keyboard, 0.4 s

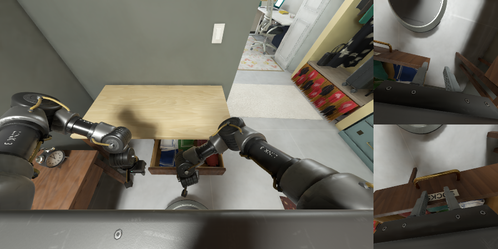R 8 770 229, 0 93 36, -100 0 0, 40. L -252 672 201, 0 100 0, -100 0 0, 40. Base. Head 0 52. Camera 1504, 0 79 61, 100 0 0

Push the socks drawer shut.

R> w4 x1
